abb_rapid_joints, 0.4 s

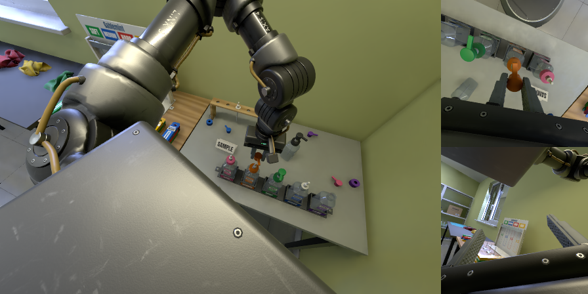R joints -20 3 -49 112 -37 17 -41, 155 172 263, 14 85 50, 78 -41 47, 110. L joints 112 17 -123 129 -57 1 -135, 399 150 220, 0 0 -100, -48 88 0, 25. Torso joints 804. Base. Head 43 56. Camera 102 49 707, 41 38 -83, 68 -73 0
T_ROB_R: MoveAbsJ [-20.1,2.7,-49.1,111.7,-36.7,17.5,-41.0], vmax, fine, tool0;
T_ROB_R: g_MoveTo 110.0;
T_ROB_L: MoveAbsJ [111.9,17.1,-122.8,128.7,-57.1,1.5,-135.2], vmax, fine, tool0;
T_ROB_L: g_MoveTo 25.0;
Set_torso [803.8];
Set_base [0.0,0.0,0.0];
Set_head [42.9,56.4];

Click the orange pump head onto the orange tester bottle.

T_ROB_L: MoveAbsJ [110.7,16.8,-123.3,128.1,-57.0,0.4,-135.7], vmax, fine, tool0;
T_ROB_L: g_MoveTo 14.6;
Set_base [0.1,0.0,0.0];
Set_head [42.8,56.4];
